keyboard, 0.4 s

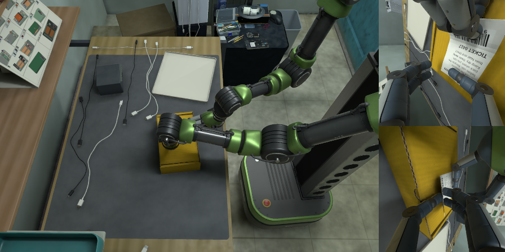R -15 1000 569, -82 56 -9, -56 -83 -6, 0, tips 0 -5 145, 12 8 146, -12 8 146. L -101 992 575, -18 67 72, 16 74 -65, 32, tips 0 21 144, 12 -28 147, -12 -27 147. Base. Camera 1890, -1 86 51, 100 1 0

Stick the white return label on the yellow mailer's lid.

R> a7 r10 s1 i1 l5 z2 thumb 0 -10 3 index 0 11 3 middle 0 12 4 L> f4 z31 thumb 0 7 0
